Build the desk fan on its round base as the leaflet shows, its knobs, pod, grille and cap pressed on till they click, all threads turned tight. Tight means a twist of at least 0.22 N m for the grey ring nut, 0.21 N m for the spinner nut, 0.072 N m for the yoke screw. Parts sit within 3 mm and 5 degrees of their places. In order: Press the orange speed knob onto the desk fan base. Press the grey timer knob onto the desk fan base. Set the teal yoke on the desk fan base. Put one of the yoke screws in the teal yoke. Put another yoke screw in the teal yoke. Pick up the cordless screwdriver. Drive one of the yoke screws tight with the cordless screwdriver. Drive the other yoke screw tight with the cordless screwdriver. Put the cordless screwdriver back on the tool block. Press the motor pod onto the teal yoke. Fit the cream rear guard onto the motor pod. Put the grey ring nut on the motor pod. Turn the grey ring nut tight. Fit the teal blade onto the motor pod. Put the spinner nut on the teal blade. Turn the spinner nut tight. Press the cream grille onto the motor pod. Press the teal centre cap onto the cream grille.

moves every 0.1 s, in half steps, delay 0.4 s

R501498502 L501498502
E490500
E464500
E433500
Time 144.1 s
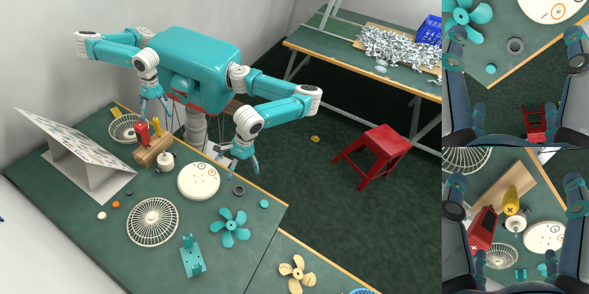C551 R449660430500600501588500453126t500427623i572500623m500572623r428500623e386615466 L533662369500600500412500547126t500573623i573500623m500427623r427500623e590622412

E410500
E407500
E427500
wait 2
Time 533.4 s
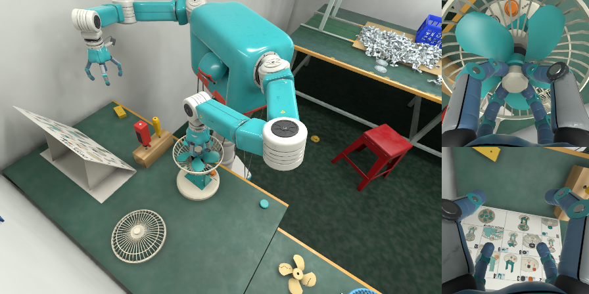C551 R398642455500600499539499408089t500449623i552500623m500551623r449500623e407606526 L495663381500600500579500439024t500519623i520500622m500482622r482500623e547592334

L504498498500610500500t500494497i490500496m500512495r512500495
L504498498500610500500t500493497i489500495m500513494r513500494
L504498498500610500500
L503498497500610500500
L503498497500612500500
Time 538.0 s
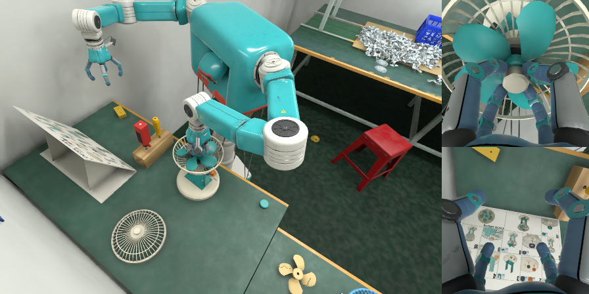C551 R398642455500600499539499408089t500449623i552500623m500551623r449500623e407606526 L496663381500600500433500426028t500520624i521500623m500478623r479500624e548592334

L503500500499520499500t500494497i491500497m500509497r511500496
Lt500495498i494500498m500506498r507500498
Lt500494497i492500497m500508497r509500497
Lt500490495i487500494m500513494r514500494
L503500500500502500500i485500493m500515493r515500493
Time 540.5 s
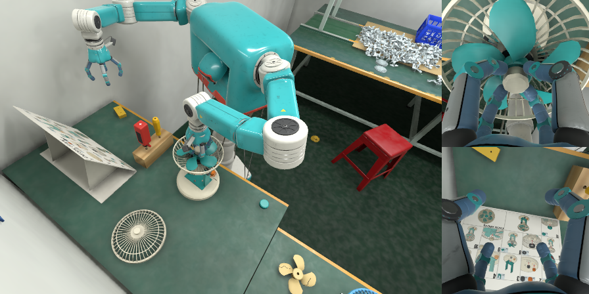C551 R398642455500600500539499408089t500449623i552500623m500551623r449500623e407606526 L496662381500600500408500461036t500524623i524500622m500475622r475500623e548590334

L428504425495464493500e461506504
L420520415495462490500e448512506
L422524414494460492500
L426530415493460493500
L429536418494462497500
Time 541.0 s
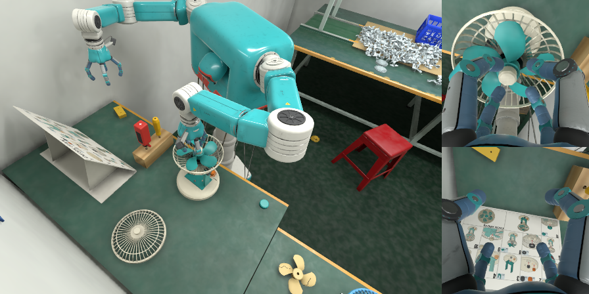C551 R398642455500600499539499408089t500449623i552500623m500551623r449500623e407606526 L487653372503600499417502444042t500527623i527500623m500472623r472500623e544586335

L432550423494462503500
L438566429496462507500
L448582441498462509500
L463596455498462511500e468554514
L476608470499466513500
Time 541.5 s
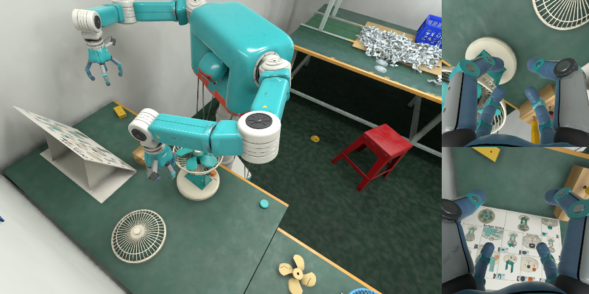C551 R398642455500600499539499408089t500449623i552500623m500551623r449500623e407606526 L466661349510599498443504418042t500528623i527500623m500472623r472500623e529594338

L485610481500474511500
L494600492500486508500
L497580497
L500544500
L501512501
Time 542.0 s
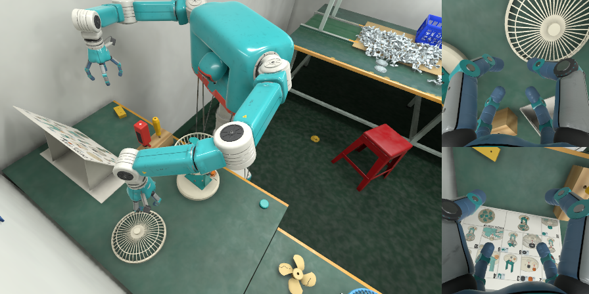C551 R398642455500600499539499408089t500449623i552500623m500551623r449500623e407606526 L455686336503600500474500403042t500528623i527500623m500472623r472500623e521611342

hold
hold
R511508485500508500500e501498487 L519496491500486500500
R521522468503518500500e502490474 L540492480500472500500
R534532452504528501500 L564490469500460500500
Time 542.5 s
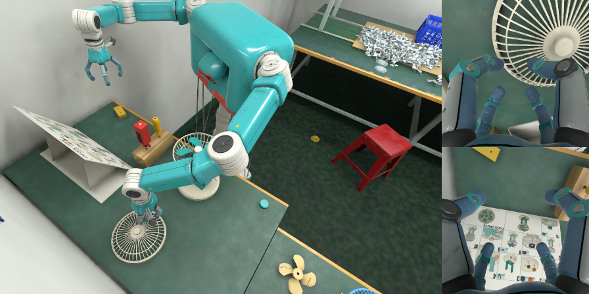C551 R398642455500600500539499408089t500449623i552500623m500551623r449500623e407606526 L454701335500600500478500403042t500528623i527500623m500472623r472500623e519618345

R540540442504534501500 L582490461500450500500e569476466
R540540439499538501500 L590486455501444501500e581470469
R540536442496536502500 L594486454500440500500e584472474
R532528453496530502500 L597486454500440500500e577474479
R524520465497520500500 L597486454501440499500
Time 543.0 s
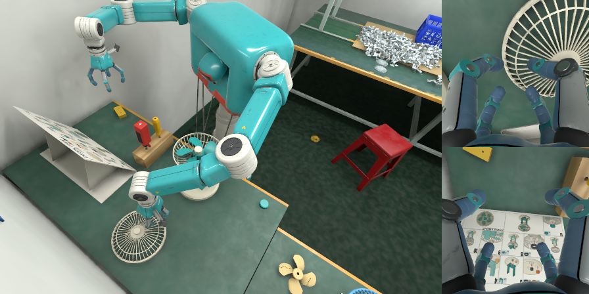C551 R403648447500600502525502403089t500449623i552500623m500551623r449500623e408607517 L464700330500600500501500400042t500528623i527500623m500472623r472500623e531614339

R513508482499510499500 L596484452500440500500
L594486454500442500500
L590488455500444500500
R501498501499500501500 L583488460500448500500
R501498501 L564490469500458500500
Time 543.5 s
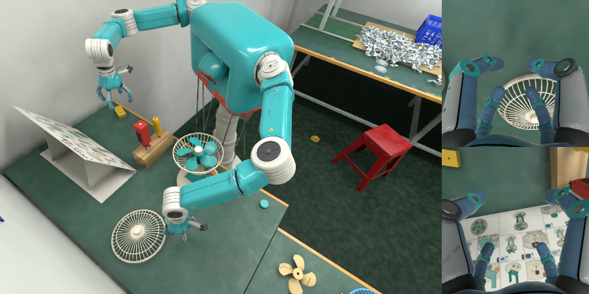C551 R411657434500600500498500400089t500449623i552500623m500551623r449500623e411611507 L489696317500600500554500416042t500528623i527500623m500472623r472500623e552607333

L543492480500470500500
L524494489
L507496495500496500500
hold
hold
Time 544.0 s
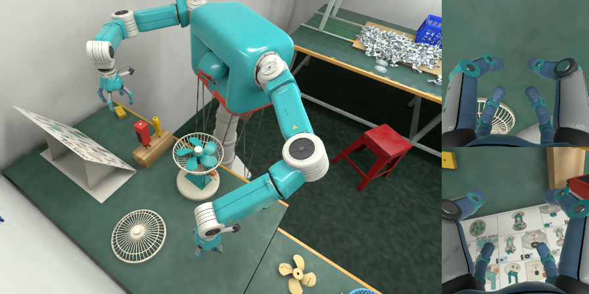C551 R411657434500600500498500400089t500449623i552500623m500551623r449500623e411611507 L510694306500600500586500449042t500528623i527500623m500472623r472500623e566602334

B500500499
B500500492
B499500478
R500496503 B499500462
L499496504 B499499449
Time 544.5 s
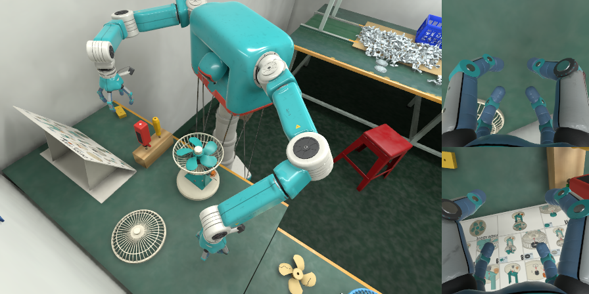C551 R411657434500600500498500400089t500449623i552500623m500551623r449500623e411611507 L512694305500600500588500453042t500528623i527500623m500472623r472500623e567602334

R500498503 B499497440
B498496432
R499498502 L497498501 B498494429
B499491430
B499489435
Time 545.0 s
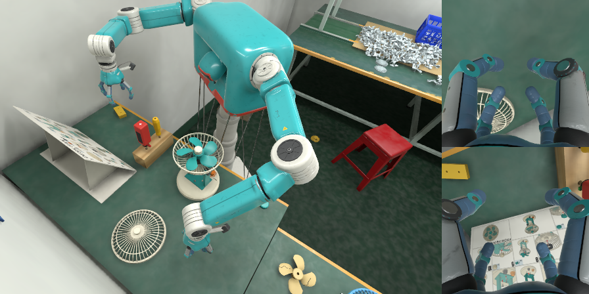C551 R408657448500600500486500401089t500449623i552500623m500551623r449500623e418611523 L493694308500600500582500443042t500528623i527500623m500472623r472500623e547602329

L500498500 B499487444
B499485455
B499483470
R501498498 L503498499 B500481485
L504498499
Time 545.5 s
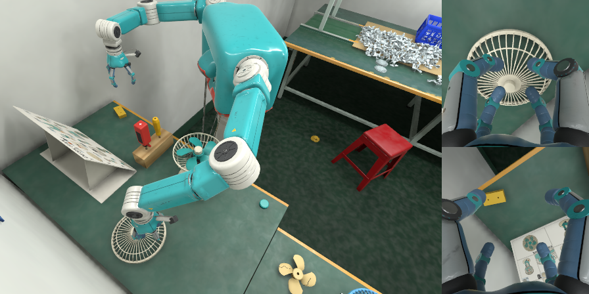C551 R406657477500600500462500408089t500449623i552500623m500551623r449500623e433611546 L453694320500600500565500424042t500528623i527500623m500472623r472500623e512602326

hold
R505496497 L506496500
hold
R500498500
hold
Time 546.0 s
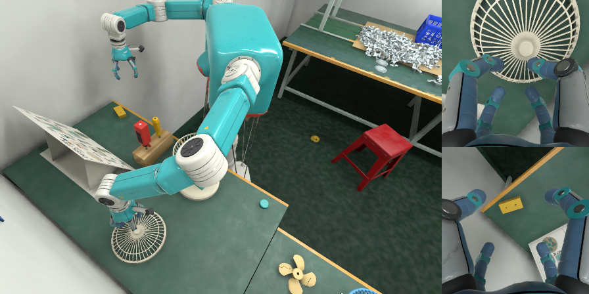C551 R406657486500600500454500411089t500449623i552500623m500551623r449500623e438611551 L441694326500600500559500419042t500528623i527500623m500472623r472500623e503602327

hold
hold
hold
L505510489500504500500 B500500500
L510520480500508500500
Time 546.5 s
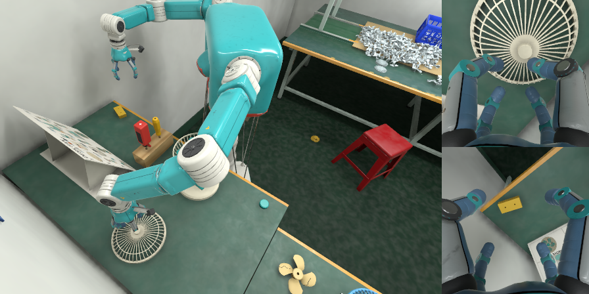C551 R406657485500600500455500411089t500449623i552500623m500551623r449500623e437611550 L442694325500600500559500419042t500528623i527500623m500472623r472500623e504602327

L512526481500510500500
L511524485500508500500
R504496501 L504514493
L500504500500502500500
hold
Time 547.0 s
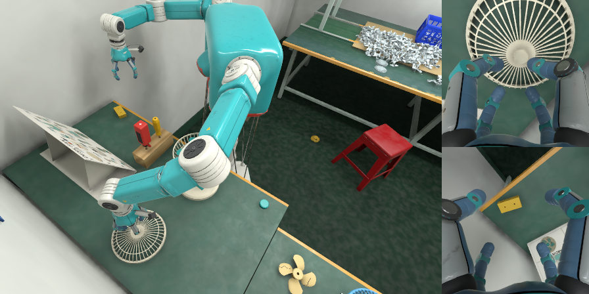C551 R406657485500600500455500411089t500449623i552500623m500551623r449500623e437611550 L443697322500600500556500417042t500528623i527500623m500472623r472500623e504604327

L502496501
L501498498
L499512497
L500528500
L500530500
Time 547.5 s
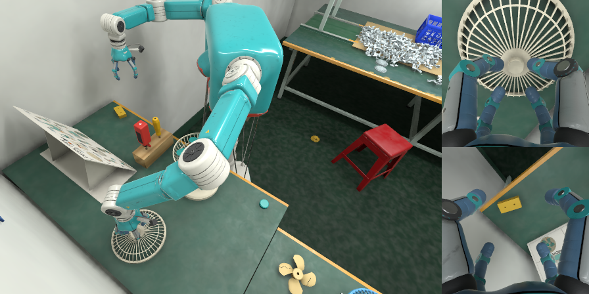C551 R406657485500600500455500411089t500449623i552500623m500551623r449500623e437611550 L444700321500600500554500416042t500528623i527500623m500472623r472500623e504606327

R502498501 L502524501
L502518501
L502514501
L502508501
hold
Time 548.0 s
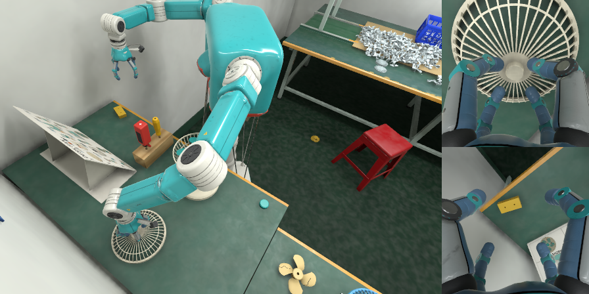C551 R406657485500600500455500411089t500449623i552500623m500551623r449500623e437611550 L444706321500600500554500416042t500528623i527500623m500472623r472500623e502610328

hold
Li501500500
R501498498 L504502499i500500501
L503498499t500496499i493500498m500507498r506500498
L503494499t500490497i485500495m500515495r514500495
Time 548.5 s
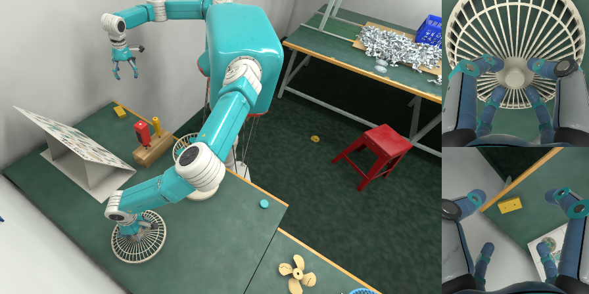C551 R406657485500600500455500411089t500449623i552500623m500551623r449500623e437611551 L444708321500600500554500416042t500528623i527500623m500472623r472500623e501611328

Lt500485494i478500490m500522490r521500491
Lt500502501i504500501m500496501r497500502
R502496501 Lt500503503i508500504m500492504r492500504
Lt500501501i500500501m500499502r500500501
Lt500496499i493500499m500506499r506500499
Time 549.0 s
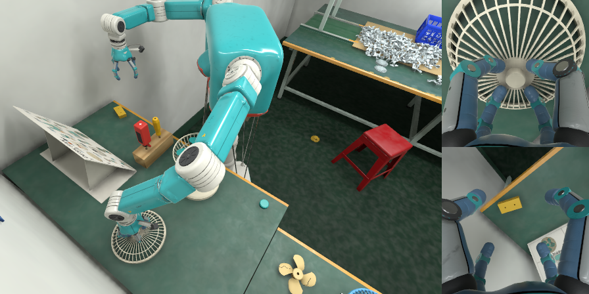C551 R406657485500600500455500411089t500449623i552500623m500551623r449500623e437611550 L444708321500600500554500416027t500522621i519500620m500481620r480500620e501611328

Lt500495498i490500497m500510497r509500497
Lt500499502i499500502m500501502r501500502
Lt500503502i503500502m500496502r497500502
Lt500497499i494500498m500505498r506500498
L502498501t500488494i482500491m500517491r517500491
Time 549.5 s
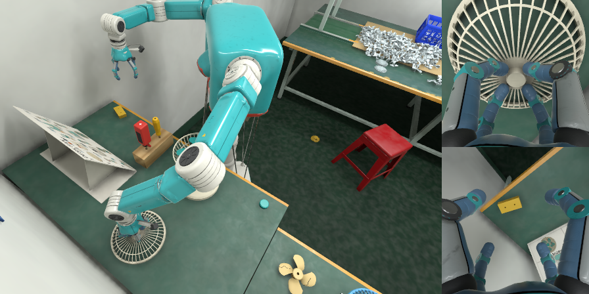C551 R406657485500600500455500411089t500449623i552500623m500551623r449500623e437611550 L444708321500600500554500416023t500519621i517500621m500483621r482500621e501611328

Lt500484492i478500488m500522488r522500488
R502494501 L502492501t500487494i480500489m500518490r520500490
R502478501500496500500 L502474501
R502456501500492500500 L501450504500498500500r519500490
R504434501500488500500 L503424518500488500500
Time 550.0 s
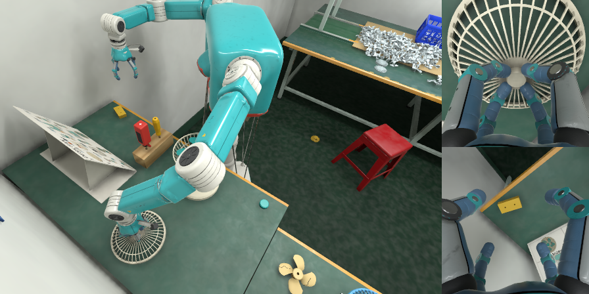C551 R406657485500600500455500411089t500449623i552500623m500551623r449500623e437611550 L444708321500600500554500416018t500517621i515500622m500486621r483500621e501611328

R504420501500486500500 L505406539500478500500
R502416501500488500500e497438497 L504402560500470500500e523438495
R502418501500490500500e501422498 L505406577500466500500e507464498
R502432501e503432497 L502408587500462500500e513456500
R503452499e503458497 L500410588500462500500
